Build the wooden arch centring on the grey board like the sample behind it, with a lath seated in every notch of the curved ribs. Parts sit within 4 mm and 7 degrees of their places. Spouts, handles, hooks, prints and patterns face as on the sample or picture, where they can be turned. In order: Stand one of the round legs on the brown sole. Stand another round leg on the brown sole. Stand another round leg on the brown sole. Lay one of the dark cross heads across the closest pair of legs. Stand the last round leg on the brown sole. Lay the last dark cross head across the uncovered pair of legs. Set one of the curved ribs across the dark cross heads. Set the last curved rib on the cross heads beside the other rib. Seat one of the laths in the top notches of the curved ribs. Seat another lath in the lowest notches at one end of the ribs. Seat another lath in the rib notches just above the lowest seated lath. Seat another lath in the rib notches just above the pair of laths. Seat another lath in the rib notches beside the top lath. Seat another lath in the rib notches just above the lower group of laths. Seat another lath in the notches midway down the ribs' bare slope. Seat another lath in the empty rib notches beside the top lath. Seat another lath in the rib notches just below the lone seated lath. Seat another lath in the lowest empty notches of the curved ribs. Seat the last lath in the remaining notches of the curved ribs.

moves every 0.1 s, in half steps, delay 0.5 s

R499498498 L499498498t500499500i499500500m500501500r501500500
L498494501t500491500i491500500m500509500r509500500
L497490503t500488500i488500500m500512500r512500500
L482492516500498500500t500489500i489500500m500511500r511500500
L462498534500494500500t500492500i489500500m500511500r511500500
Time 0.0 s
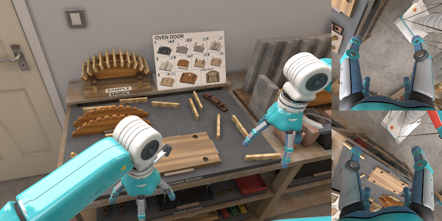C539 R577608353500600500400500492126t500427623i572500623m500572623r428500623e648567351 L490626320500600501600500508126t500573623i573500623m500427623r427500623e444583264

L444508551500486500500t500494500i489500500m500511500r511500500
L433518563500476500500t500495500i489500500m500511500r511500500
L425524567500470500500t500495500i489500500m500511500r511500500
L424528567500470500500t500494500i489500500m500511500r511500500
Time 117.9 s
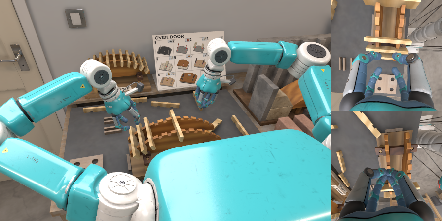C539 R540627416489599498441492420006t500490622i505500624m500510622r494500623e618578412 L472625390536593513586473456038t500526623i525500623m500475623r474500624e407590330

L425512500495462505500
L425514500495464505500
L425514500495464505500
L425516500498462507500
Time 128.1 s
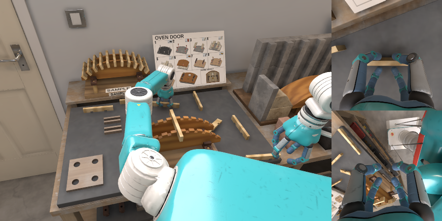C539 R588617351489599504409491460037t500475623i525500623m500525623r475500623e665565339 L504676482502597525576482562034t500524623i523500623m500477623r477500623e481615400

Lt500498500i500500499m500500499r506500500
Lt500493496i489500495m500512494r510500495
Lt500481488i472500482m500529481r526500482
L499496498t500472479i461500468m500539467r537500467
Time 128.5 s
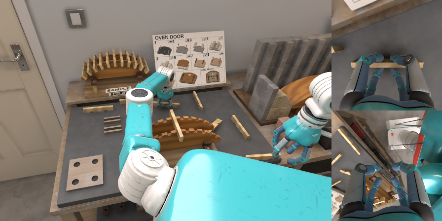C539 R588617351489599504409491460037t500475623i525500623m500525623r475500623e665565339 L504678482502597525576482562024t500520624i519500623m500482623r480500624e481616400

L499490498t500471478i461500465m500540463r538500464
L499482498t500473479
L501462489r538500464
L504440476498504501500
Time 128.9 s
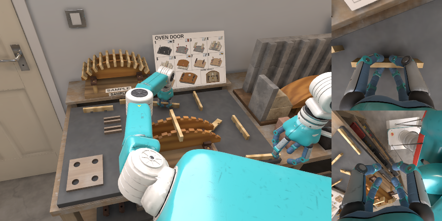C539 R588617351489599504409491460037t500475623i525500623m500525623r475500623e665565339 L504678482502597525576482562018t500516624i517500623m500485623r485500624e481616400

L506422461497514505500t500474480
L510418449494524508500
L513420442493530510500
L514424440493532510500
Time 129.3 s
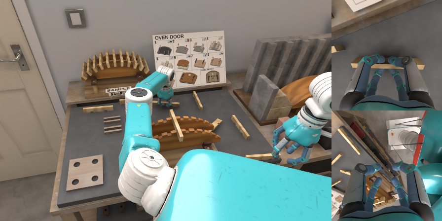C539 R588617351489599504409491460037t500475623i525500623m500525623r475500623e665565339 L504676482502597525576482562013t500513621i514500622m500486623r486500623e481615400

L517428437491534511500
L519430434491534511500
L518432432490534509500
L517436429490534509500
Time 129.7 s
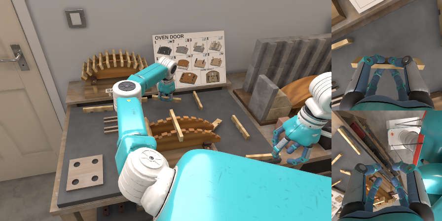C539 R588617351489599504409491460037t500475623i525500623m500525623r475500623e665565339 L506662474501597523583486555013t500513621i514500622m500487623r486500623e470607398

L518440426490534509500
L520442426490534509500
L522446423488536508500
L523450421488536508500e495468491
